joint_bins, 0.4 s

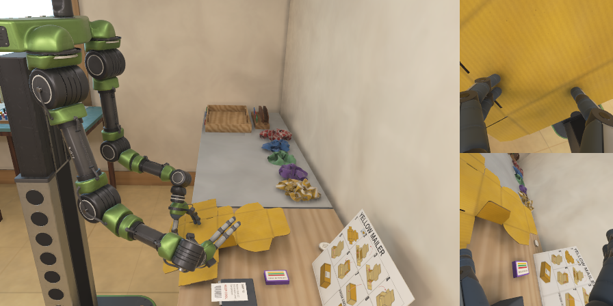R joints 30 10 76 47 -95 -69, 573 -254 998, 63 77 -11, 38 -18 91, 126, tips 0 -103 127, 12 102 129, -12 102 129. L joints -24 -5 89 32 -79 67, 417 23 838, 31 0 -95, -57 -80 -18, 113, tips 0 65 146, 12 -64 146, -12 -64 147. Torso joints 775. Base. Camera 535 -1234 1739, 4 92 -39, 100 -3 3

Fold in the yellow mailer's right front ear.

146 144 71 130 153 86 255 128 128 128 128 128 128 128 128 128 128 128 128 128 128 128 198 128 128 128 128 128 128 128 128 128 128 128 128 128
